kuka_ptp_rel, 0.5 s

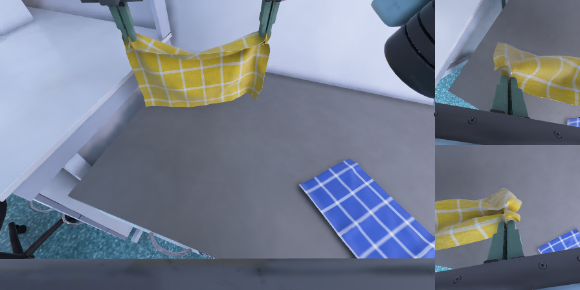R joints 130 4 -76 36 82 -102 26, 681 -112 1056, 10 1 -100, 11 -99 1, 2. L joints 137 22 -94 59 98 -97 42, 652 197 1058, 10 2 -100, 9 -100 -1, 2. Torso joints 374. Base. Head 0 54. Camera 199 0 1266, 58 0 -81, 0 -100 0

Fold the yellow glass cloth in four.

R: PTP_REL {A1 0.00, A2 -0.02, A3 -0.01, A4 -0.07, A5 0.00, A6 0.01, A7 -0.05}
R: GRIP(0.0)
L: PTP_REL {A1 -0.01, A2 -0.03, A3 0.00, A4 -0.05, A5 0.00, A6 0.00, A7 -0.02}
L: GRIP(0.0)
